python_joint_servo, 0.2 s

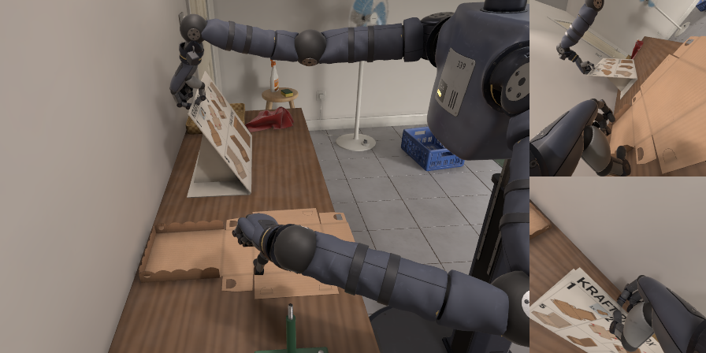R joints 83 13 -44 32 35 -91 -1, 723 -278 245, -35 -25 -91, 93 4 -37, 0, tips 17 37 106, 19 51 109, 7 45 63, -10 42 56, -22 42 50. L joints 23 47 -27 96 96 -50 -75, 553 196 98, 41 -28 -87, -16 91 -37, 29, tips 16 -17 107, 16 -78 108, 6 -43 75, -10 -40 66, -21 -39 60. Torso joints 740. Base. Camera 498 826 636, 3 -87 -50, -100 -1 -5
right.servo_j([1.447, 0.228, -0.767, 0.555, 0.605, -1.580, -0.016])
right.gripper.move(0.000)
right.move_thumb(0.017, 0.037, 0.106)
right.move_index(0.019, 0.051, 0.109)
right.move_middle(0.007, 0.045, 0.063)
right.move_ring(-0.010, 0.042, 0.056)
right.move_little(-0.022, 0.042, 0.050)
left.servo_j([0.404, 0.813, -0.480, 1.676, 1.682, -0.871, -1.311])
left.gripper.move(0.029)
left.move_thumb(0.016, -0.017, 0.107)
left.move_index(0.016, -0.078, 0.108)
left.move_middle(0.006, -0.043, 0.075)
left.move_ring(-0.010, -0.040, 0.066)
left.move_little(-0.021, -0.039, 0.060)
torso.move(0.740)
base.move(0.000, 0.000, 0.000)

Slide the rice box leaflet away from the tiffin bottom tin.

right.servo_j([1.439, 0.239, -0.764, 0.585, 0.606, -1.582, -0.015])
right.move_thumb(0.017, 0.033, 0.106)
right.move_index(0.019, 0.054, 0.109)
right.move_middle(0.007, 0.045, 0.064)
right.move_ring(-0.011, 0.042, 0.056)
right.move_little(-0.021, 0.041, 0.051)
left.servo_j([0.403, 0.813, -0.480, 1.677, 1.682, -0.871, -1.311])
left.move_index(0.016, -0.077, 0.107)
left.move_middle(0.006, -0.043, 0.074)
